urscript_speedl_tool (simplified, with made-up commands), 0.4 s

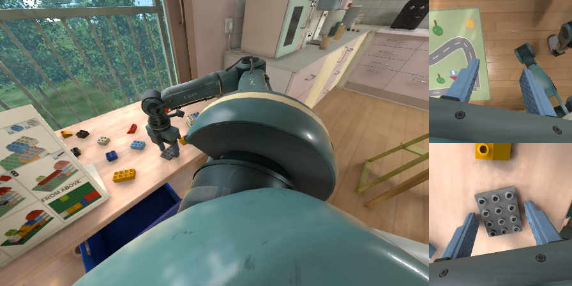R -178 422 379, 0 100 -1, 89 -1 -46, 62. L -404 216 -140, 0 100 0, 87 0 50, 54. Base. Head -71 45. Camera 436, 0 71 71, 100 0 0

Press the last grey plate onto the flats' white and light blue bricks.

right: speedl(in_tool([-0.001, -0.001, 0.005, 0.00, 0.00, 0.00]), a=5)
right: rq_move(111)
left: speedl(in_tool([0.000, 0.000, 0.000, 0.00, 0.00, 0.00]), a=5)
left: rq_move(129)
set_base([0.000, 0.000, 0.000])
set_head([0.00, 0.00])
